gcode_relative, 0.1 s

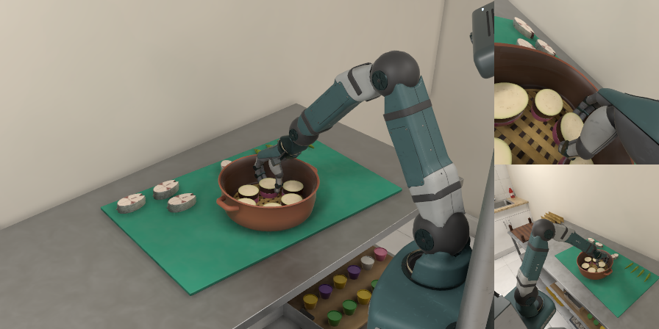R 572 -189 55, 0 0 -100, 93 -37 0, 52, tips 16 13 124, 21 80 125, 4 80 125. Base. Camera -178 1218 1080, 43 -74 -52, -86 -50 0

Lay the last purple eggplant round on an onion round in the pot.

G91 G1 X0.0 Y0.0 Z2.1 A0.0 B0.0 C0.0 S54.3
M100 (thumb) 0.0 -2.8 0.1
M100 (index) -0.2 2.1 0.1
M100 (middle) 0.0 2.5 0.0
